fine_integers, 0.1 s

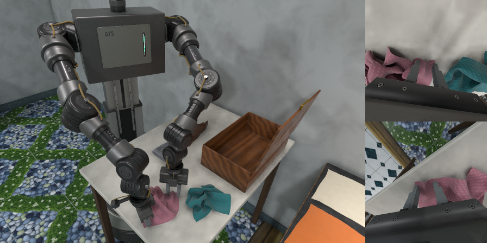R 606 -101 15, 0 12 -99, -100 -1 0, 35. L 543 40 15, 11 -6 -99, 51 86 0, 31. Base. Camera 1117 -230 822, -73 38 -57, 44 90 4
60635,-10059,1461,-21654,21513,1296,3528,54345,3950,1455,8030,29130,-520,3091,0,0,0

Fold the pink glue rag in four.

60664,-10060,1136,-21658,21489,1310,3038,54347,3952,1137,8028,29136,-518,3072,-21,0,-1
